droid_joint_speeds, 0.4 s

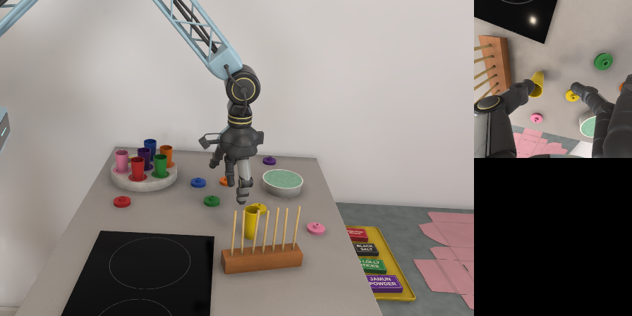R joints 0 40 -7 99 7 40 -103, 752 -65 132, 2 -1 -100, -4 100 -1, 64, tips 0 -45 176, 30 123 159, 0 43 178, -30 125 157. Torso joints 661. Camera 452 -1009 687, 27 86 -43, 96 -27 7

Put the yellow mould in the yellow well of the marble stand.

[0.14, 0.20, 0.01, -0.35, -0.01, 0.23, -0.14, 0.57, 0.000, 0.000, 0.000, 0.000, 0.000, 0.000, 0.000, 0.000, 0.000, 0.000, 0.000, 0.000, -0.001]
